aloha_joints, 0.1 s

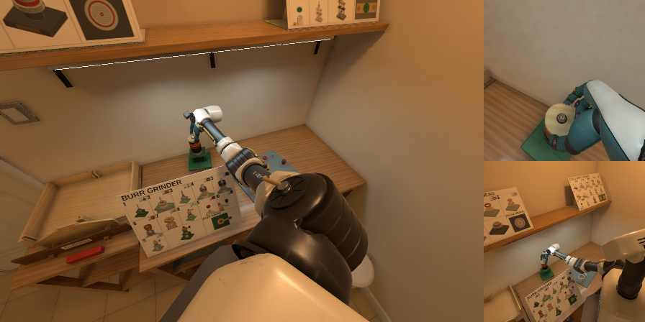R joints 41 29 56 36 -59 17, 635 -464 204, 19 37 -91, 89 -47 0, 36, tips 15 12 124, 15 82 126, 6 45 63, -11 43 56, -22 42 51. Torso joints 442. Base. Head -55 49. Camera 38 -69 772, 38 -54 -75, -82 -58 0
[0.719, 0.508, 0.977, 0.622, -1.025, 0.302, 0.38, 0.015, 0.012, 0.124, 0.015, 0.082, 0.126, 0.006, 0.045, 0.063, -0.011, 0.043, 0.056, -0.022, 0.042, 0.051, 0.442, 0.000, 0.000, 0.000, -0.955, 0.847]

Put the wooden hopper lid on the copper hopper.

[0.721, 0.503, 0.957, 0.624, -1.009, 0.291, 0.22, 0.016, 0.024, 0.123, 0.016, 0.071, 0.125, 0.006, 0.045, 0.063, -0.011, 0.043, 0.056, -0.021, 0.041, 0.051, 0.442, 0.000, 0.000, 0.000, -0.955, 0.847]
